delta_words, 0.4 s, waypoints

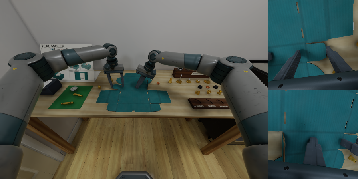R 24 435 549, -41 91 1, -91 -41 0, 0. L -130 423 549, 5 100 0, -100 5 0, 76. Base. Head 0 40. Camera 452, 0 65 76, 100 0 0

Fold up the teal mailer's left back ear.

R down 9 tipaway 0 L right 5 up 13 tipright 1 close 2 B500500500 E500500
